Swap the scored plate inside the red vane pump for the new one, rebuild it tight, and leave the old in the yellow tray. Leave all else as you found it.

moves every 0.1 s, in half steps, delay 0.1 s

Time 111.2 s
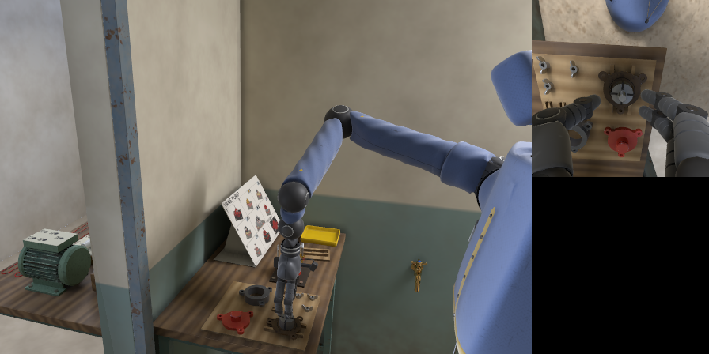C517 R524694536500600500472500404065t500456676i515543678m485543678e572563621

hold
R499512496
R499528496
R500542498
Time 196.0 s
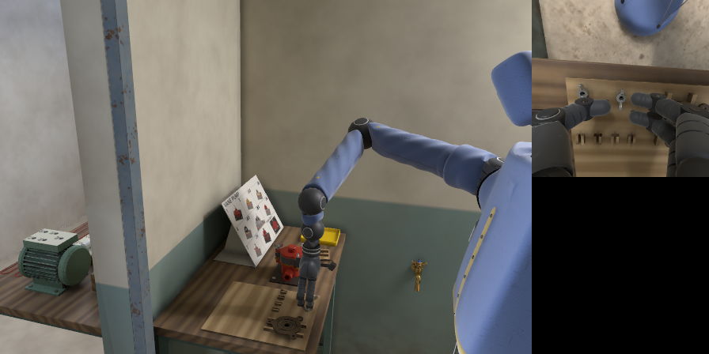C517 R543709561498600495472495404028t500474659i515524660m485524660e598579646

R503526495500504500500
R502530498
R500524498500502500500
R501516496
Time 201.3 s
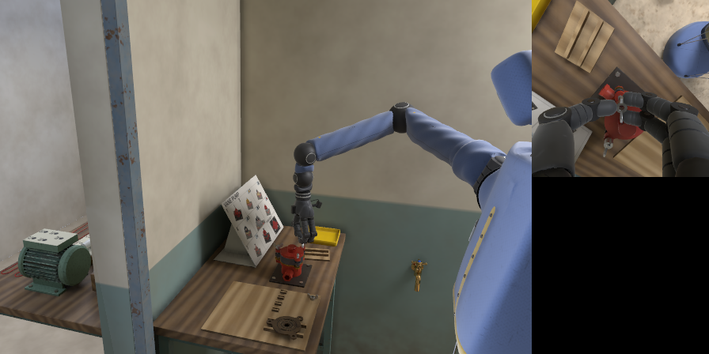C517 R543687633502600495539495408007t500483659i515512660m485513660e640565662

R502502498
R502510498
R502512498
R501510496
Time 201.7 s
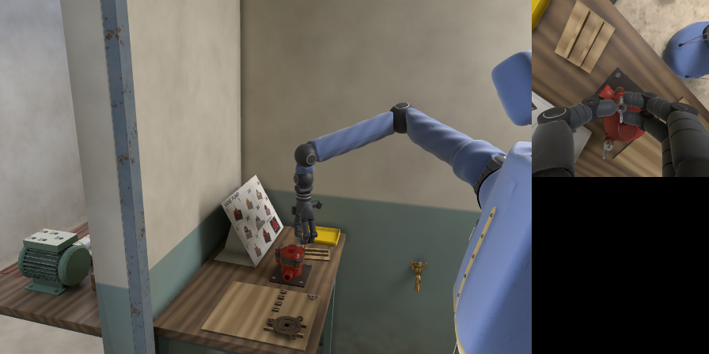C517 R543689634502600495539495408007t500483659i515512660m485513660e640566662

R501506496
hold
hold
hold
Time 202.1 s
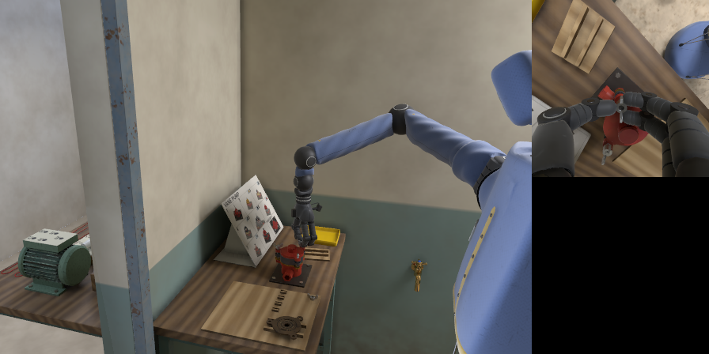C517 R543690633502600495539495408007t500483659i515512660m485513660e639566662

R502502498500498500500
R502508498500494500500
R502506498
hold
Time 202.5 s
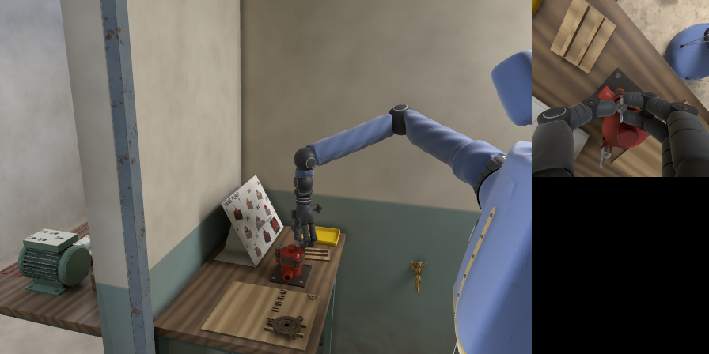C517 R543692633502600495541495409007t500483658i515512660m485513660e639567662

hold
Rt500502499i500499499m500498499
Rt500501500m500499500
Rt500499500i500501500m500501500
Rt500498500i500502500m500502500
Rt500496500i500504500m500504500
Rt500495500i500505500m500505500
Rt500493500i500510500m500509500
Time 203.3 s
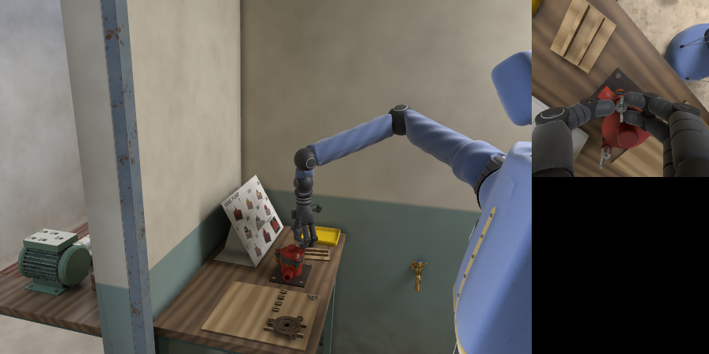C517 R543692633502600495541495409015t500479659i515516660m485517660e639567662

Ri500509500
hold
Rt500499500
hold
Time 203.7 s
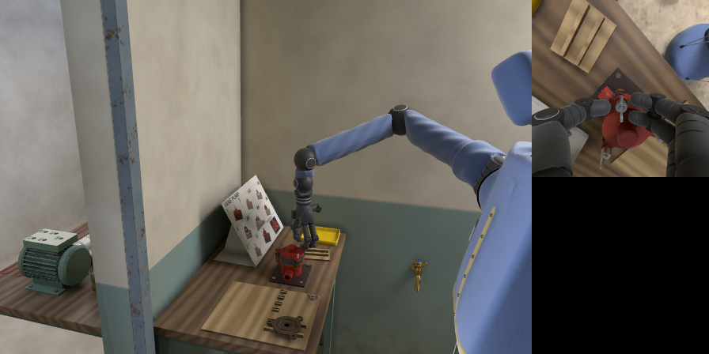C517 R543692633502600495541495409028t500474659i515525660m485524660e639567662

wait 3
R502480498
R500462492e502486498
R504452471500508500500e499482496
R508454441502520500500e497484497
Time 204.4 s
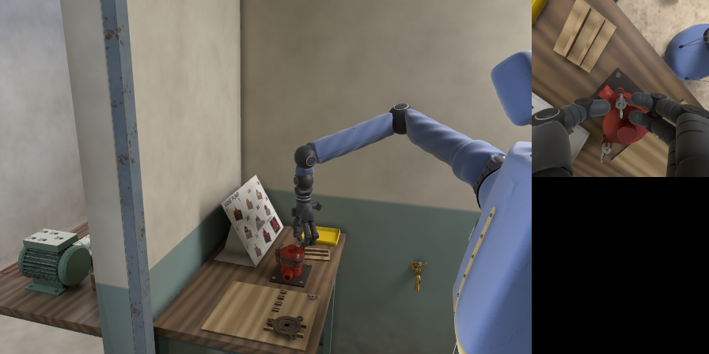C517 R543687632502600495540495409028t500474659i515525660m485524660e640564662

R511472406502534500500e485494495
R512492375500544500500e470502492
R512510366500548500500e457508489
R514526372500546500500e450518488
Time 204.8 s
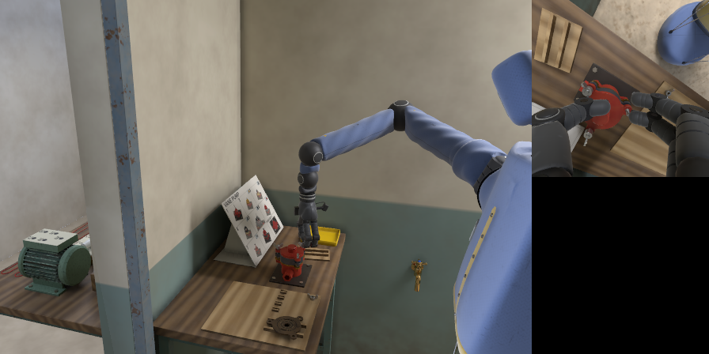C517 R545683610500600496514496401028t500474659i515525660m485524660e633563660

R512552385498542500500e444534487
R511574397496536501500e442544486
R510584412496530501500
R509582428498524500500
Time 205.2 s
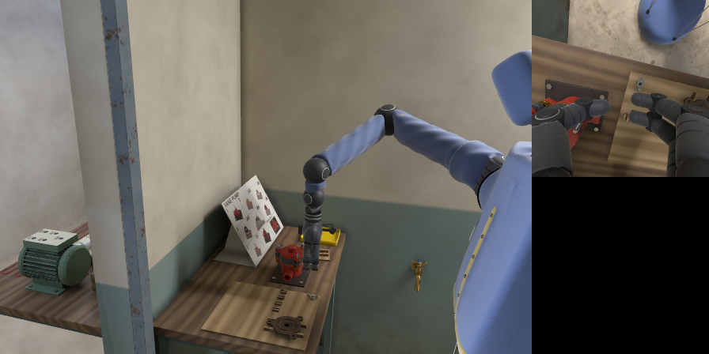C517 R548696586499600496483496402028t500474659i515525660m485524660e619571656

R505562454498516500500
R502540473498508500500
R503518487498504502500
hold
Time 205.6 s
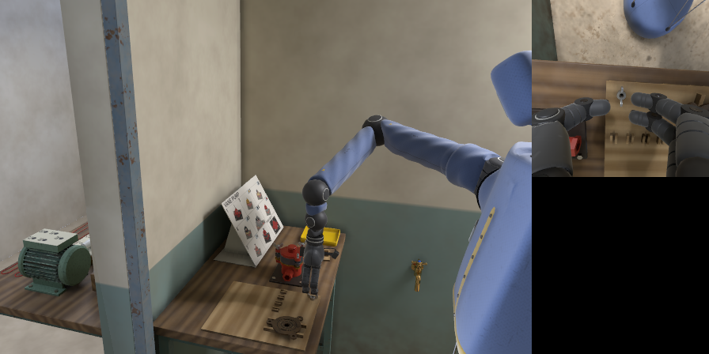C517 R548708578499600496473496404028t500474659i515525660m485524660e613578654

hold
hold
R502508498500498500500
R504518499500496500500e498508498
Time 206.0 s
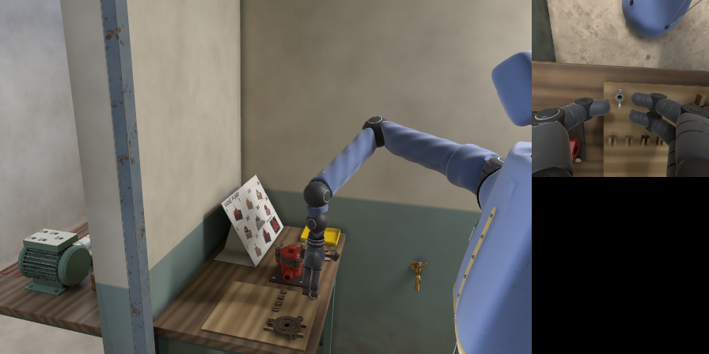C517 R548709577498600495472495404028t500474659i515525660m485524660e614578655

R506526499
R504528499
R502524500
R502516498
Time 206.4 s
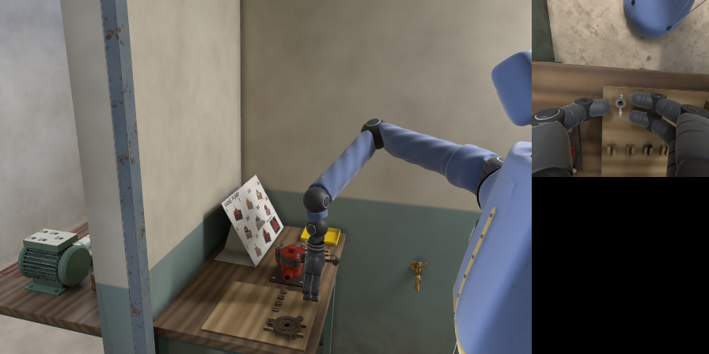C517 R549715578499600495474495404028t500474659i515525660m485524660e613581654

R503508497
R502500498
hold
hold
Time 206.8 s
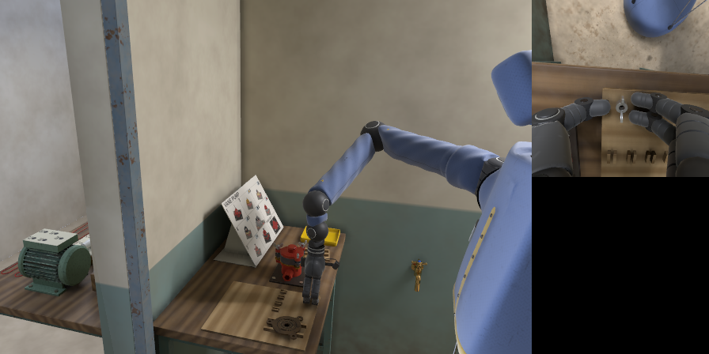C517 R549717578499600495474495404028t500474659i515525660m485524660e613582654

Rt500506500i500495500m500494500
hold
Rt500505500i500495500
Rt500503500i500495500m500494500
Rt500502500i500495500m500494500
